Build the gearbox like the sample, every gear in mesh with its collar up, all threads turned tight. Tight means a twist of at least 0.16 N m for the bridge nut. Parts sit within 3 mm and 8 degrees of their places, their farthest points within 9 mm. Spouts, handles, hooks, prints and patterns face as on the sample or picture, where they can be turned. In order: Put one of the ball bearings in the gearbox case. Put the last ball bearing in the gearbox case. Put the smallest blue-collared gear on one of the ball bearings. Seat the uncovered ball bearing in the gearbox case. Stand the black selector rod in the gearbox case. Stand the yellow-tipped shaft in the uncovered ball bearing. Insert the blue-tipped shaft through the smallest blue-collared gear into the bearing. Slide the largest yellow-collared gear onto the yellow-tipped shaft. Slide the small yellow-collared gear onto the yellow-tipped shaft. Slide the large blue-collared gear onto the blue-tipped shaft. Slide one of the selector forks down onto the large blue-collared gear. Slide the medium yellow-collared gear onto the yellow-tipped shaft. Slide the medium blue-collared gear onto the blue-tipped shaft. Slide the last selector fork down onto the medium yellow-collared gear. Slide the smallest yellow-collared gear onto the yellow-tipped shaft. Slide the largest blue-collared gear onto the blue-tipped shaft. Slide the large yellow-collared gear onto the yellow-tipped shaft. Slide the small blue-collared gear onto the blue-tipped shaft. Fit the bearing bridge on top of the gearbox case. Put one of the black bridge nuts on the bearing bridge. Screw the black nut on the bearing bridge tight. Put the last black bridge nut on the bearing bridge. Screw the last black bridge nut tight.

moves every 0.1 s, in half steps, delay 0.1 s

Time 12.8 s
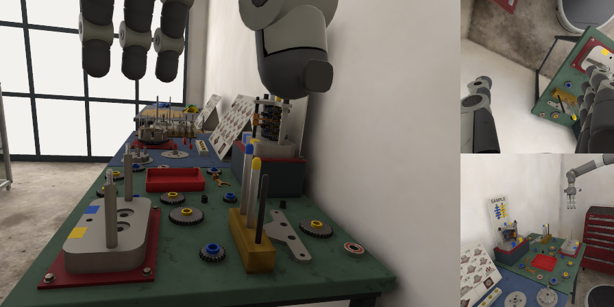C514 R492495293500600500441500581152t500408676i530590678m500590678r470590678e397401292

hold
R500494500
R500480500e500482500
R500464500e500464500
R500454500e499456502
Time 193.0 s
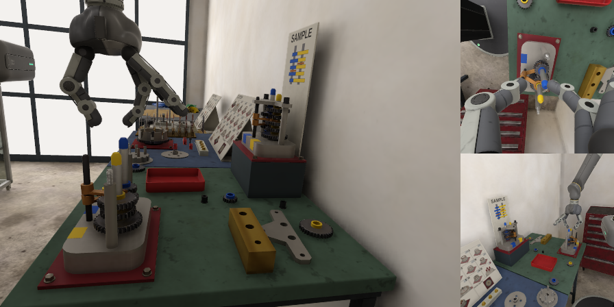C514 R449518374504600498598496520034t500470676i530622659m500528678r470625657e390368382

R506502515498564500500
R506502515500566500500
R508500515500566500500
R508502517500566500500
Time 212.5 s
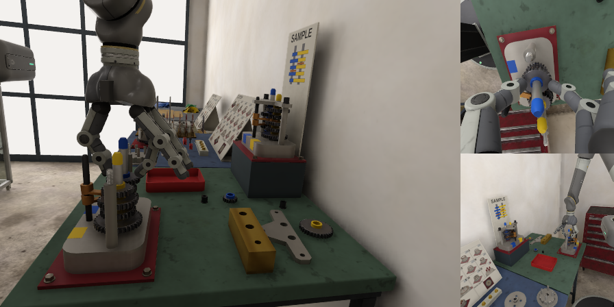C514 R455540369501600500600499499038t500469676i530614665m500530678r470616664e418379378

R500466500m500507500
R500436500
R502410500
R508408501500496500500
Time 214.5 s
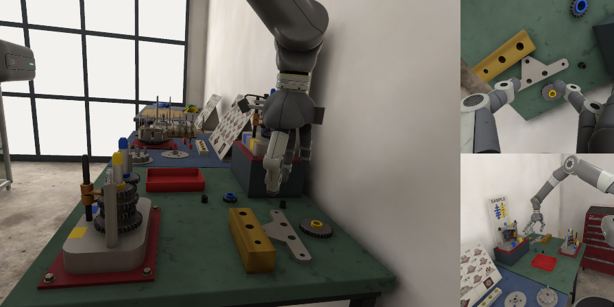C514 R532546380500600502539498592056t500459676i530624657m500538678r470625657e453418375

R577534510500468498500
R569534509501472496500
R552530507501478496500
R532528504498486498500
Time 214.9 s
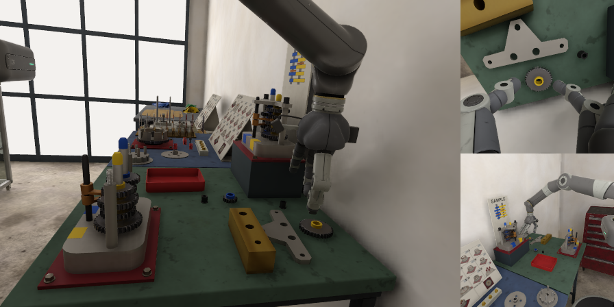C514 R550554383499600503513497599056t500459676i530624657m500538678r470625657e462442377

R516516500498494498500
R504506501500498498500
hold
hold
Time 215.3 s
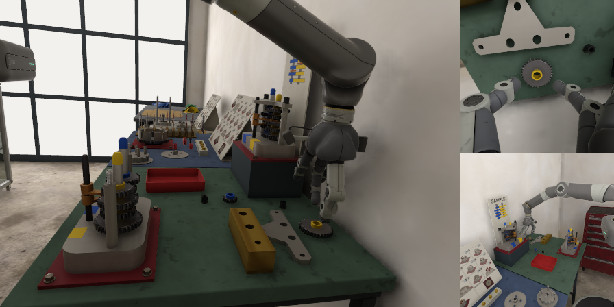C514 R554558383500600502506498600056t500459676i530624657m500538678r470625657e463451379

R500508502
R500518502
R500528500
R500532500
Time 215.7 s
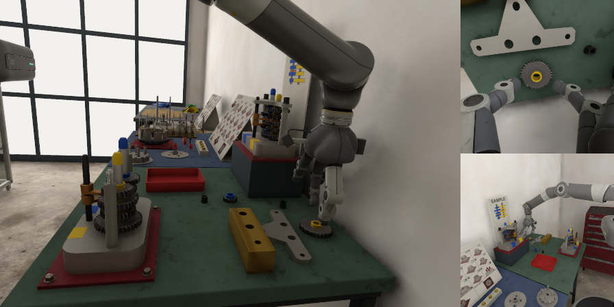C514 R554560384500600503506497600056t500459676i530624657m500538678r470625657e463452379

R498528500
R498518500
R500510500
R500508500t500504500m500495500
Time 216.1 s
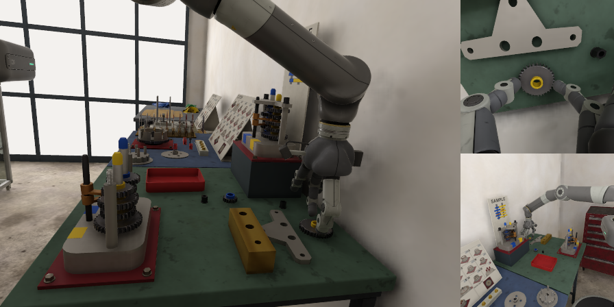C514 R554566384500600503506497600056t500459676i530624657m500538678r470625657e464457379

R500506500t500510500m500494500
R500504500t500505500
R500504500t500505500m500499499
Rt500505500
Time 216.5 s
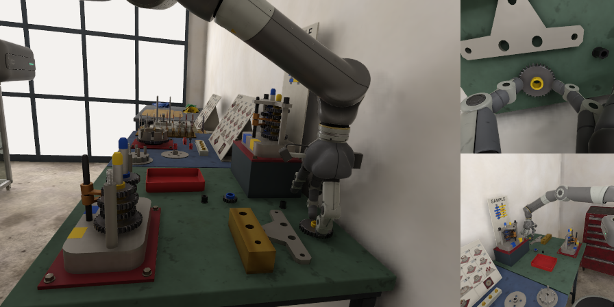C514 R554567384500600503506497600048t500464676i530624657m500536679r470625657e464458379

Rt500505499i500498501m500490498r500498502
R498506500t500510498i500493506m500481496r500493506
Rt500513496i500493506m500474493
Ri500492506m500475493r500493506
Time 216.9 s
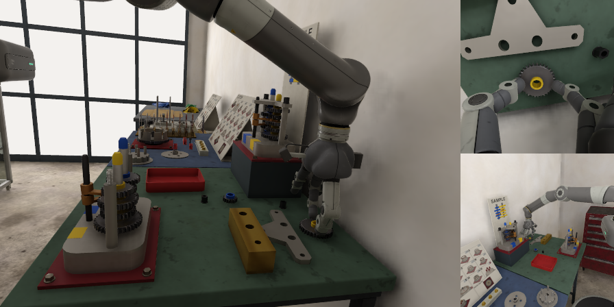C514 R554567384500600502506498600046t500466676i530622659m500535678r470623659e464458380

Ri500492506r500492506
Ri500492506r500492506
R498504500i500492505r500492506
R494492499i500492505r500492505
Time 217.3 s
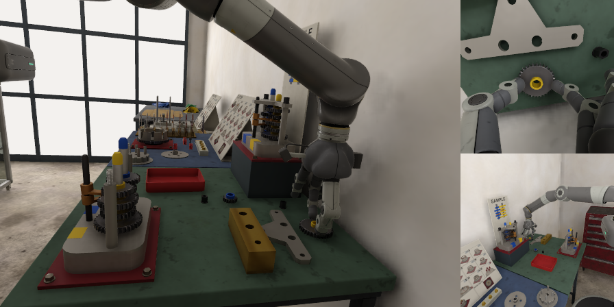C514 R554567384500600502506498600045t500466676i530613666m500535678r470613666e464458380

R488478496500504500500i500492505
R473462490500510498500i500492505r500498501
R453452486500516500500i500492504r500496502
R438450482500520500500r500495503
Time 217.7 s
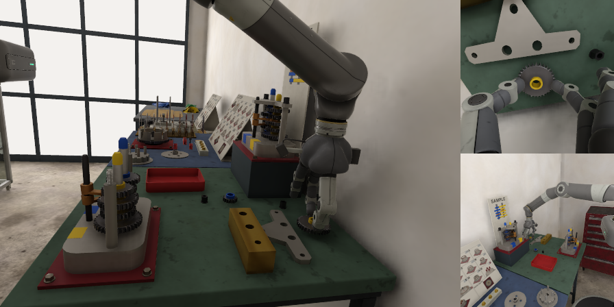C514 R551563383501600502509498600045t500466676i530603672m500535678r470605671e463449378

R426452478500524500500
R416452477500528502500i500496501r500496502
R405448474500530502500
R399446473500532502500
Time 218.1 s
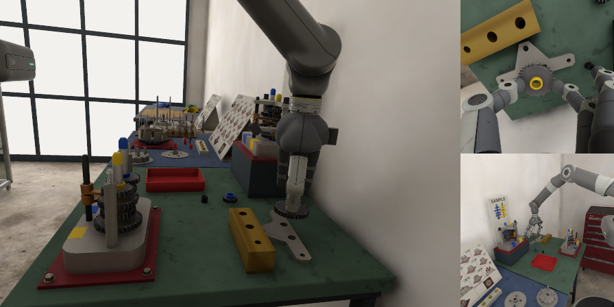C514 R535553378501600502528498596045t500466676i530597675m500535678r470601674e455424373

R395446470500534502500r500498501
R395446472502534502500
R395446472501534504500
R395446470499534504500
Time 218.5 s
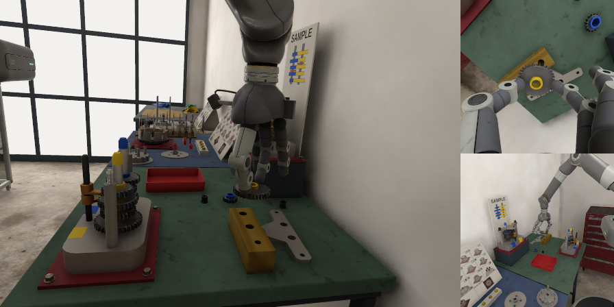C514 R513541372503600502551497586045t500466676i530594676m500535678r470599675e441401371

R397446471499534504500
R395446470499534504500
R395446470500534502500
R397446471500534502500
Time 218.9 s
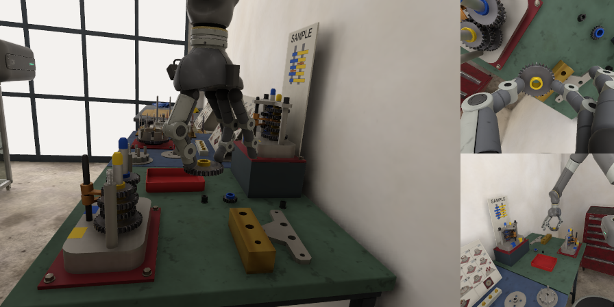C514 R489529365502600501572498569045t500466676i530594676m500535678r470598675e424385372

R399448473499532504500
R403452473499532504500
R418468477499526504500
R438486482502520502500
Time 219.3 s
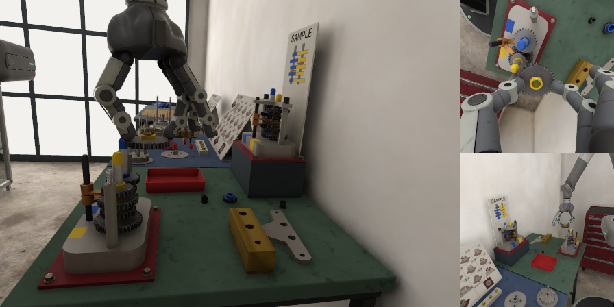C514 R467518359502600500587498549045t500466676i530594676m500535678r470598675e404373375

R465506489502512502500
R487520494
R498516500
R500504502500500502500
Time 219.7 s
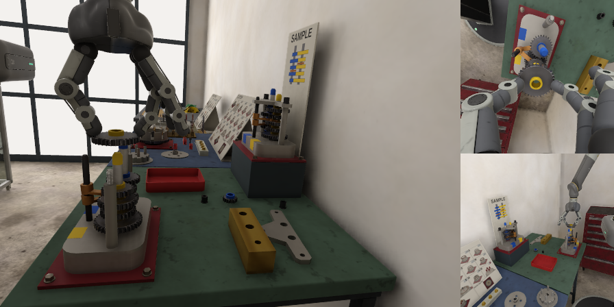C514 R457519356502600501592498539045t500466676i530594676m500535678r470598675e400371375

hold
hold
R502506500
R502514500
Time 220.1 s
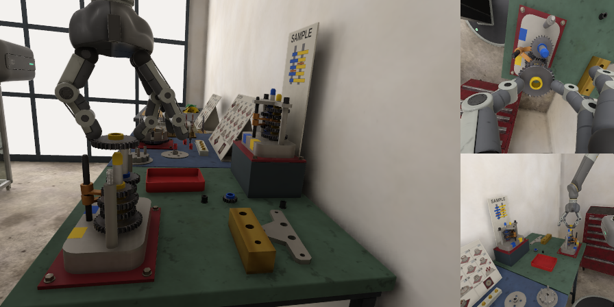C514 R457520356501600501592499539045t500466676i530594676m500535678r470598675e400371375

R502518500
R500520500
R500520500
R500522500
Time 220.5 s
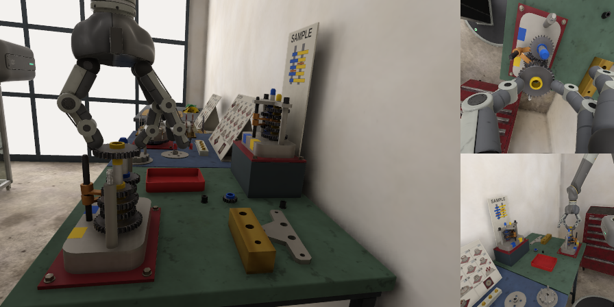C514 R458524356501600501592499540045t500466676i530594676m500535678r470598675e404373373

R500528500
R500534500
R500534500
R500528502
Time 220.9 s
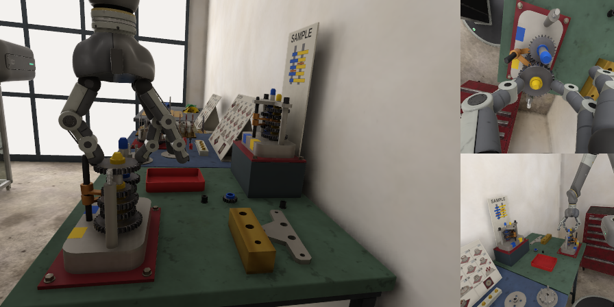C514 R458531356501600501592499539045t500466676i530594676m500535678r470598675e410376371

R500516502
R498508500
R498504500
R500500500
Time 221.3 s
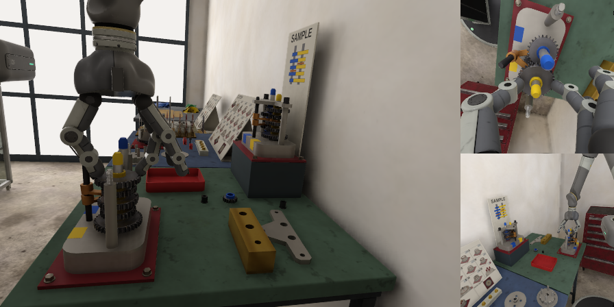C514 R458536357501600501592499540045t500466676i530594676m500535678r470598675e414378370

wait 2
Rt500512497i500503499m500478494r500502499
Rt500505499i500512494m500488497r500512493
R500498500t500497500i500522488m500500499r500516490
R500496500t500494500i500521487m500504500r500522485
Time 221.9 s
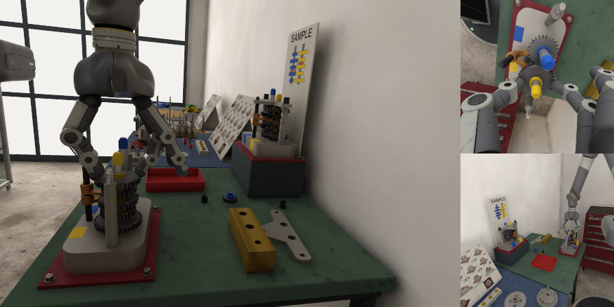C514 R458536357501600501592499540045t500465676i530597675m500534678r470600674e414379370

Rt500493500i500516489m500505500r500518486
R498496500t500495500i500512490
R500492500t500498500i500508494m500502500
R500488500i500505496r500505496
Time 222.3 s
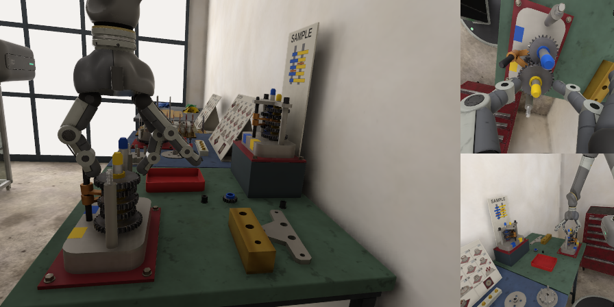C514 R458535356501600501592499540055t500460676i530619661m500538678r470621660e413378370

R500492502r500505496
hold
R500500500i500503497
Rr500501499
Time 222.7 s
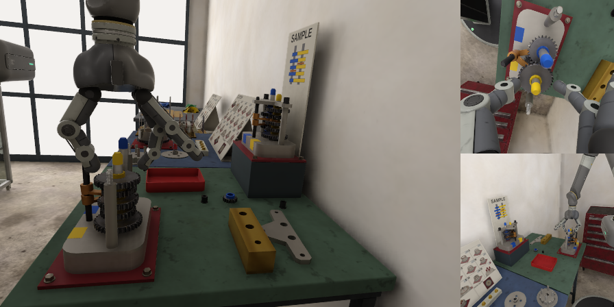C514 R458533357501600501592499539055t500459676i530621660m500538678r470624658e412377371

hold
Rt500492503m500507502
Rt500475505i500503497m500524504
Rt500459503m500536503
Rt500455498i500503497m500544498
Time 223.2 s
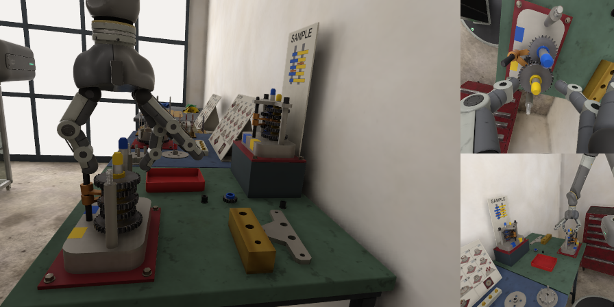C514 R458533357501600501592499539070t500453678i530623659m500546680r470625657e412377371

Rt500468496m500532496
hold
Rt500492497
Rt500497498
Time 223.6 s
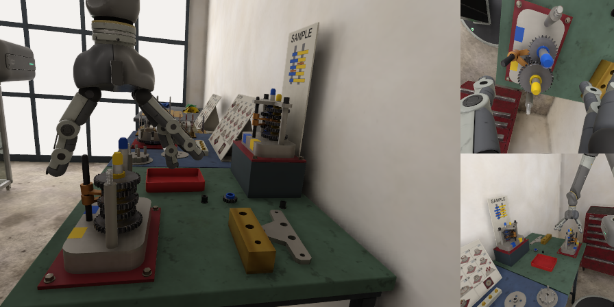C514 R458533357501600501592499539152t500411677i530623659m500589679r470625657e412377371

R500498500t500502499i500502498m500496500
R500494500t500511499m500488499
R500486500
R500474500t500511499m500490499
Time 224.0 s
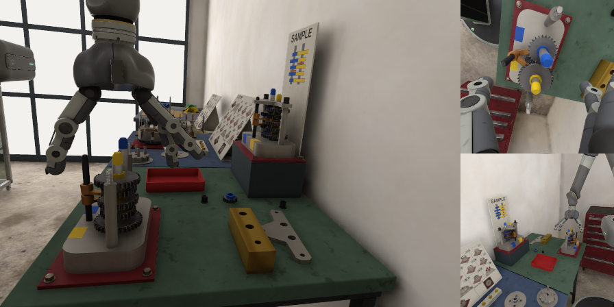C514 R458533357501600501592499539149t500412676i530622659m500585679r470625657e412377371

R498460500t500508500m500489500
R498446500t500507500m500488500
R500438500t500506500m500488500
R503440504500498500500t500506500m500488500
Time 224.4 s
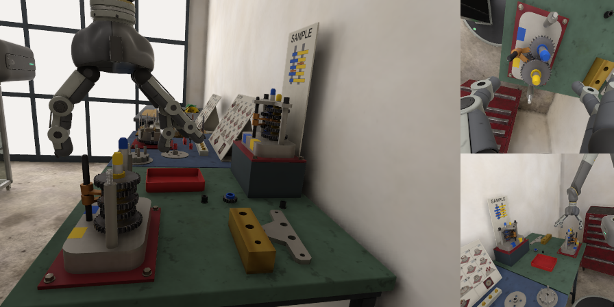C514 R458524357501600501592499540123t500424676i530622660m500570678r470625657e404373374

R507450507500496502500t500507500m500488500
R512466514500492502500t500508500m500488500
R518482518500486500500t500509500m500488500
R523502527500482500500t500509500m500488497
